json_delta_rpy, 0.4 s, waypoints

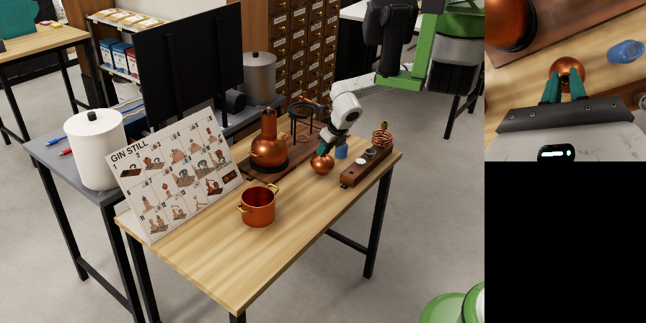R 687 -153 94, 37 -16 -92, -40 -92 0, 21. Base. Camera 278 1081 921, 43 -71 -56, -87 -50 -4

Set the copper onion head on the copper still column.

{"arm": {"position": {"x": 55.0, "y": 14.4, "z": 147.0}, "rotation": {"roll": 0.2, "pitch": 0.1, "yaw": 5.2}, "grip": 0.00}}
